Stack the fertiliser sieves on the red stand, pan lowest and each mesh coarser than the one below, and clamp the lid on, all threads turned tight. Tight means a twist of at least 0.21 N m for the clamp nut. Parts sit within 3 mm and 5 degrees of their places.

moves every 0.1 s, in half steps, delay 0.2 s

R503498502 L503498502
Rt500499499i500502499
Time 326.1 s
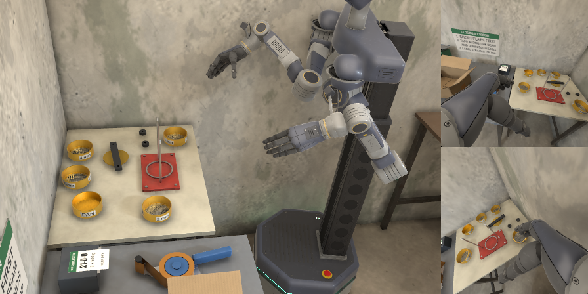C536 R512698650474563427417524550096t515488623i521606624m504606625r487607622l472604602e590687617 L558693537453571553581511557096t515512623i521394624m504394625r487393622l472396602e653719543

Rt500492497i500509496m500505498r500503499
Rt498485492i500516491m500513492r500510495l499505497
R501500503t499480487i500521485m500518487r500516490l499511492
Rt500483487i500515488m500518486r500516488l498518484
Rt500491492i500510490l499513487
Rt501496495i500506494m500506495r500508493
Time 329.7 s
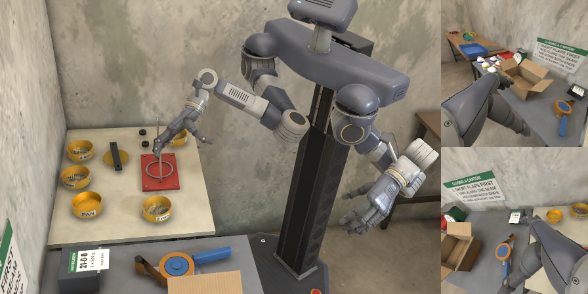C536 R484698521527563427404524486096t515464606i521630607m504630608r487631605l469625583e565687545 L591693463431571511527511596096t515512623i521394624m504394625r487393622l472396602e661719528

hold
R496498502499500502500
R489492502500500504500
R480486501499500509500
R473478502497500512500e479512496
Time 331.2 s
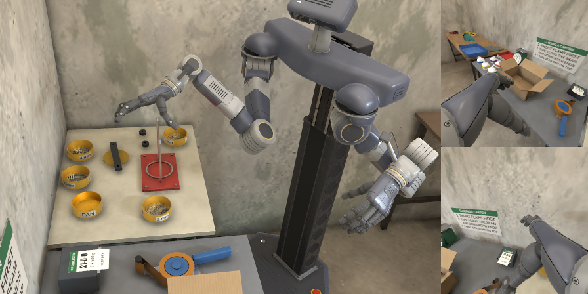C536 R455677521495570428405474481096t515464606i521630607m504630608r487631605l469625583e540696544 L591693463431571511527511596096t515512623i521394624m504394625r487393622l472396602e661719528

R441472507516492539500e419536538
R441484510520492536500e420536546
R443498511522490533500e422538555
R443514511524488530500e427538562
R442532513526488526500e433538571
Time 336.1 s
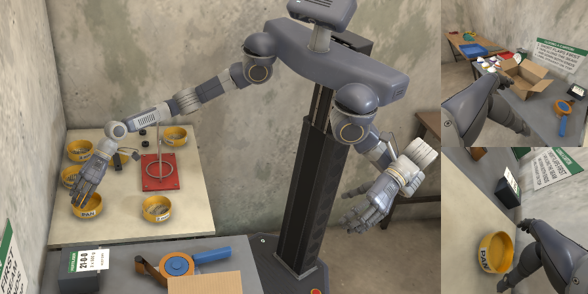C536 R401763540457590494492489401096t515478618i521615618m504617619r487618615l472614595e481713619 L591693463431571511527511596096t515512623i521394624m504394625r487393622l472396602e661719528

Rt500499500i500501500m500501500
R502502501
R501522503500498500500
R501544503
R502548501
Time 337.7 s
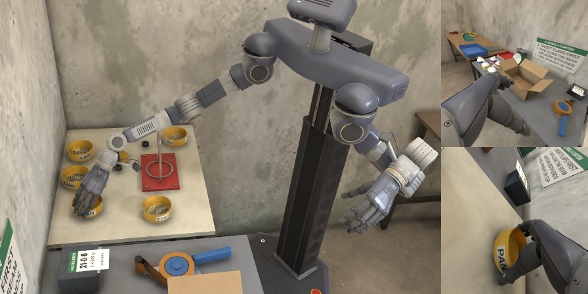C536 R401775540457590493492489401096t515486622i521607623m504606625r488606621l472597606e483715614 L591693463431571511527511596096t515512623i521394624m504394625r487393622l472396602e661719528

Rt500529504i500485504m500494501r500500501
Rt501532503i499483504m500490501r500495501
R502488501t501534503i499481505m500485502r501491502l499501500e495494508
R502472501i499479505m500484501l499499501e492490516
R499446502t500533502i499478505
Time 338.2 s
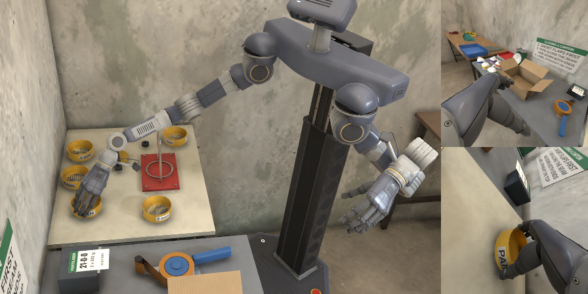C536 R401775540457590493492489401096t515494625i521606623m504605625r487605621l473600604e483715615 L591693463431571511527511596096t515512623i521394624m504394625r487393622l472396602e661719528

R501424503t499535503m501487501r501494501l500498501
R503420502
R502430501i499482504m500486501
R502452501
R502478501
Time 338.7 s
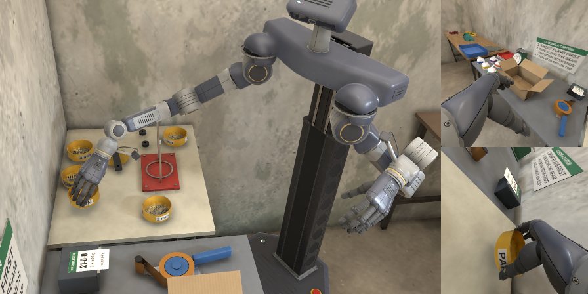C536 R401760541457590493492489401096t515493625i521603625m504604626r487599622l472598606e481712620 L591693463431571511527511596096t515512623i521394624m504394625r487393622l472396602e661719528

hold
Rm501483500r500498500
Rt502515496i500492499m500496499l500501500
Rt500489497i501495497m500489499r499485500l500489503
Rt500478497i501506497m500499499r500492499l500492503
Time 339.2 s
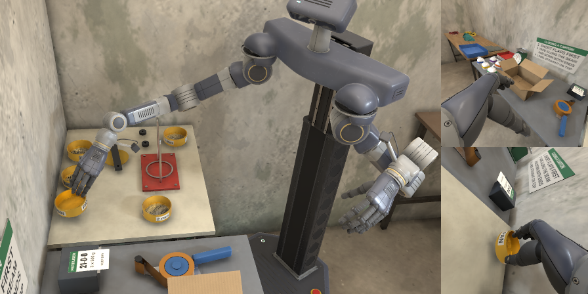C536 R401754541457590494492489401048t515525628i520586629m504590626r488597623l472597606e480710622 L591693463431571511527511596096t515512623i521394624m504394625r487393622l472396602e661719528

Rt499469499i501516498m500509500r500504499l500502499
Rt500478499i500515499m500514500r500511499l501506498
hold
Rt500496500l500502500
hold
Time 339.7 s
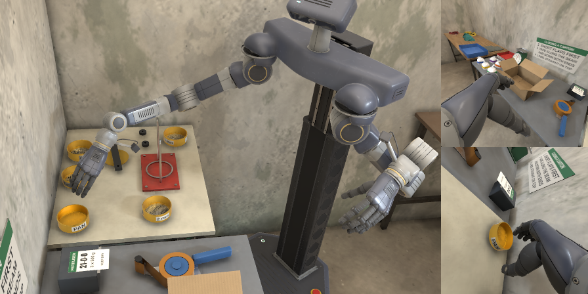C536 R401754541457590493492489401078t515501625i521594626m504594626r487595622l472595607e480710622 L591693463431571511527511596096t515512623i521394624m504394625r487393622l472396602e661719528

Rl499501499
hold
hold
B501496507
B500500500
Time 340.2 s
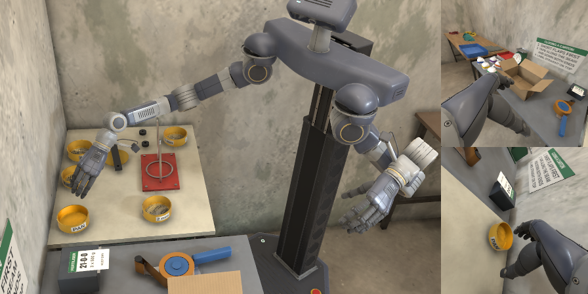C536 R401754541457590493492489401085t515497625i521597626m504597625r487597622l473594607e480710622 L591693463431571511527511596096t515512623i521394624m504394625r487393622l472396602e661719528

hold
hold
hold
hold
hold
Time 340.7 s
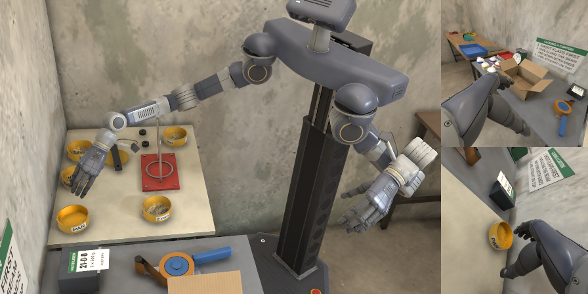C536 R401754541457590493492489401085t515497625i521597625m504597625r487597622l473594607e480710622 L591693463431571511527511596096t515512623i521394624m504394625r487393622l472396602e661719528

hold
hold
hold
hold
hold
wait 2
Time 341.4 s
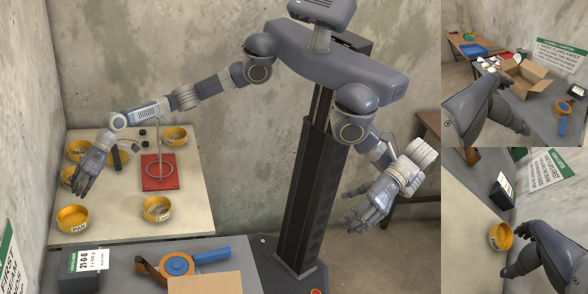C536 R401754541457590493492489401085t515497625i521597625m504597625r487597622l473594607e480710622 L591693463431571511527511596096t515512623i521394624m504394625r487393622l472396602e661719528

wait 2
B501498504
B503490518
B506480534
B508475543
B507478539
B504486523
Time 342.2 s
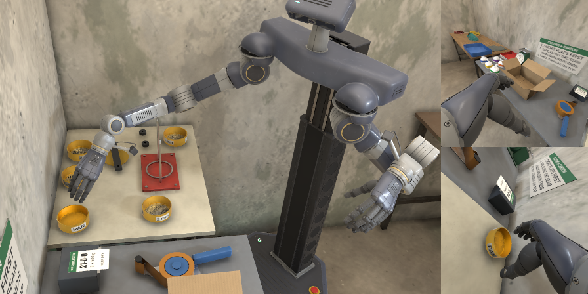C536 R401753532457590491498489401085t515497625i521597625m504597625r487597622l473594607e474710618 L595693466430571507521511597096t515512623i521394624m504394625r487393622l472396602e660719534

hold
hold
hold
hold
hold
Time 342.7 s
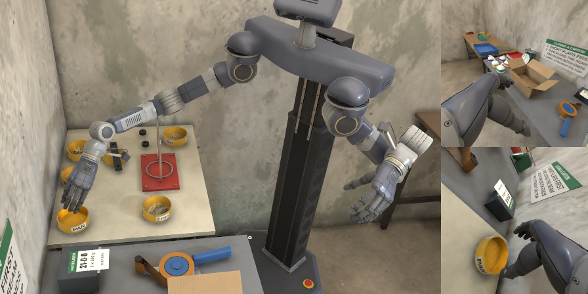C536 R399754523458590488505489401085t515497625i521597625m504597625r487597622l473594607e466710614 L597693471430571502514511598096t515512623i521394624m504394625r487393622l472396602e658719544

hold
hold
hold
hold
R493504500500504500500t500491499i500506500m500509500r500509500l500509495
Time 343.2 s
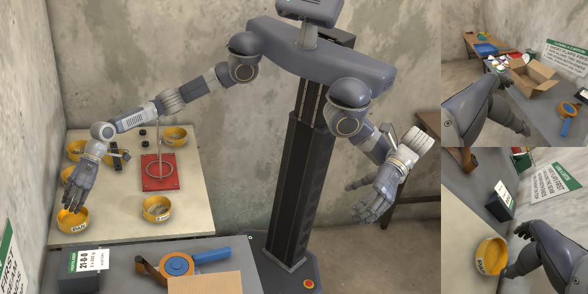C536 R399754523458590488505489401085t515497625i521597625m504597625r487597622l473594607e466710613 L597693471430571502514511598096t515512623i521394624m504394625r487393622l472396602e658719544

R484514499500508500500t500483494i500517494m500517495r500518495l500514492
R481528500500514500500t500482493i500517492m500517494r500515495l499518489
R484540499500516500500i500513492m500511494r500511495
R488538500499512502500i500508495r500505497
R494528498499508502500i500502499m500502499l500504497
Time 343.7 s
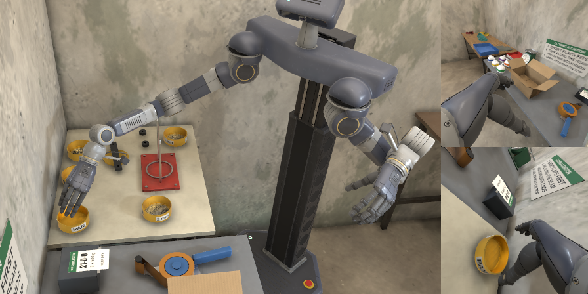C536 R396757523458590491499489401096t515482620i521611622m504612622r487612618l473605602e466710611 L598693471430571502514511598096t515512623i521394624m504394625r487393622l472396602e658719544

R499514502
hold
hold
hold
R501522503
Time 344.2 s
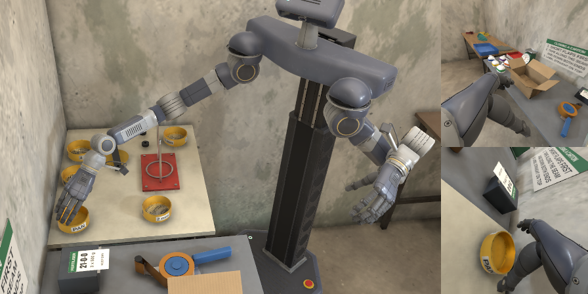C536 R394764522457590493492489401096t515477618i521616618m504617619r487617615l472614595e468712608 L598693471430571502514511598096t515512623i521394624m504394625r487393622l472396602e658719544

R500546504
R501548503
R499536502
R501520503
R503506502
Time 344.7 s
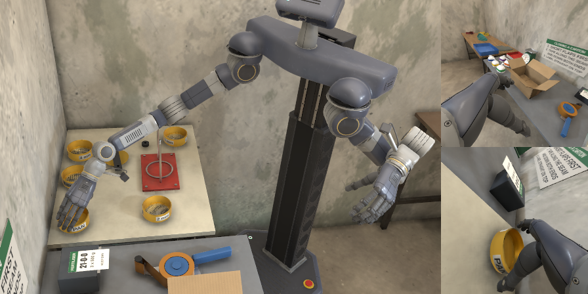C536 R394773523457590493493489401096t515477618i521616618m504617619r487617615l472614595e469713606 L598693471430571502514511598096t515512623i521394624m504394625r487393622l472396602e658719544

hold
hold
Rt500510505i500490506m500491505r500492505l500492506
Rt500514507i500486507m500488506r500489506l500489508
Rt500514506i500484506m500488505r500488505
Rt500508502i500498500m500489502r500489502l500490505
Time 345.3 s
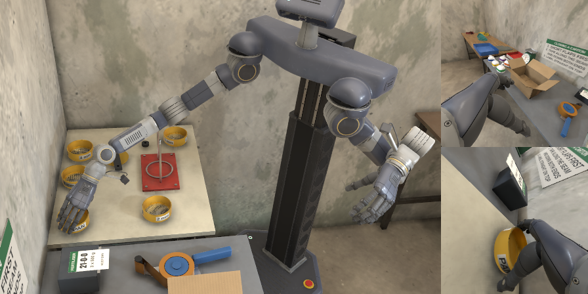C536 R394775523457590493492489401096t515479619i521615620m504615620r487616616l472612597e470714604 L598693471430571502514511598096t515512623i521394624m504394625r487393622l472396602e658719544

Rt501503501i500499500m500502500r500495501l500497502
Rt501515504i500494502m500501500
Rt501528505i500486504m500498501
Rt501538504i499482504m500492501
R500490500
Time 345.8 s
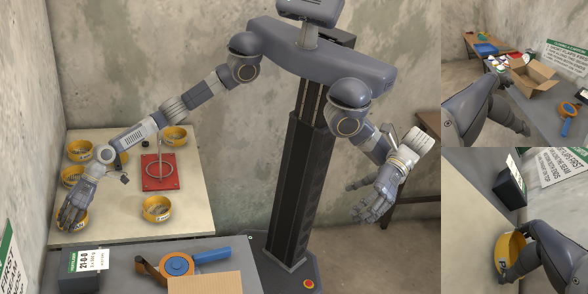C536 R394774523457590493492489401096t515487623i521604625m504605625r487602622l472601604e470714604 L598693471430571502514511598096t515512623i521394624m504394625r487393622l472396602e658719544

R500472500t502539503i499477504m500490501r501494501l500497502
R500448500t501536502i499478503m500488500r501492501
R502426501m500486501r501491502e481478526
R503420502t499529501m501483501r500497500e479474525
R502428504e484478518
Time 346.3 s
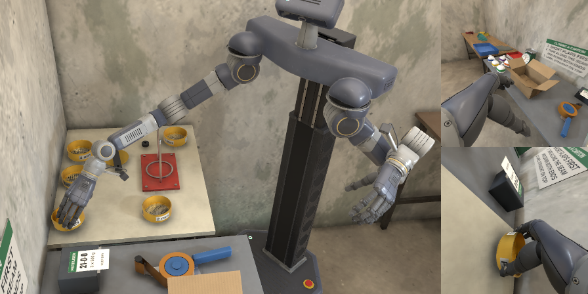C536 R394769523457590493492489401086t516500626i522597627m503604625r488599622l472598605e469713607 L597693471430571502514511598096t515512623i521394624m504394625r487393622l472396602e658719544

R501450503
R500478500m501486500r500497500
hold
hold
hold
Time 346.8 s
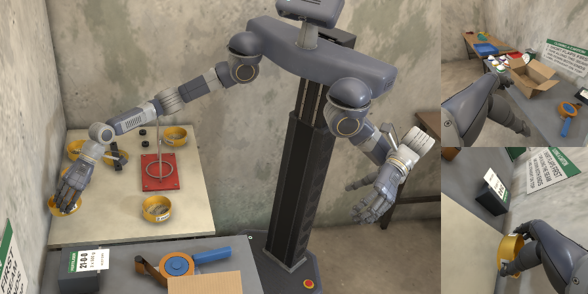C536 R394754523457590493492489401086t515498626i522595627m503602626r488596622l472598606e465708611 L598693471430571502514511598096t515512623i521394624m504394625r487393622l472396602e658719544

R503492502t498531501r500497500 L502494501
R503480502e500482500 L502482501e501482498
R502466501e499464497 L501468503e497468501
R502462501e499460497 L502466504e496466502
R502472501t498530501i498487502r501496501e499472497 L503474502e497474501
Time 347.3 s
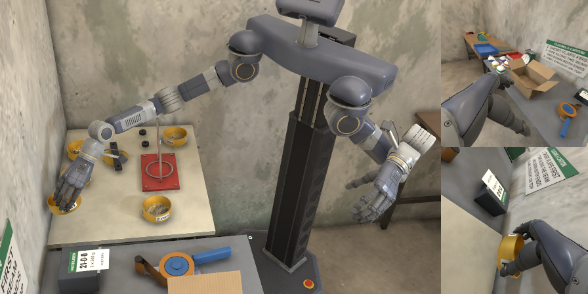C536 R394751523457590493492489401086t515498626i522595627m503602626r487596622l472598606e465707611 L597690471430571502514511598096t515512623i521394624m504394625r487393622l472396602e659717544

L502486501
hold
hold
Rt499521498i500488499m500490500r500498500l500498501
Rt498519498
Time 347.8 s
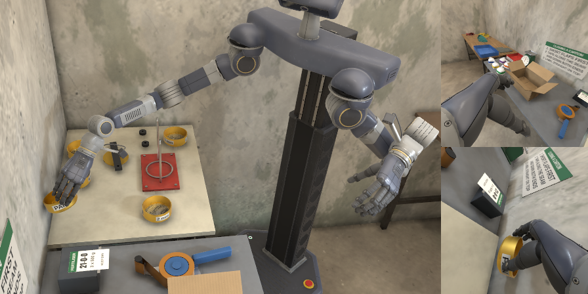C536 R394746522457590493493489401068t515510627i520589628m505596626r488593623l472598606e465701611 L598686471430571502514511598096t515512623i521394624m504394625r487393622l472396602e658711544

Rm500489500 B500500499
Rt497515497i500493499m500488500r499499499l500498501 B497504492
Rt497510498i499496499m500492500l500498501 B492511479
Rt496502498i500501499m499498500l501496502 B487519464
Rt501495500i500508500m499504500r500504500l501500500 B483525452
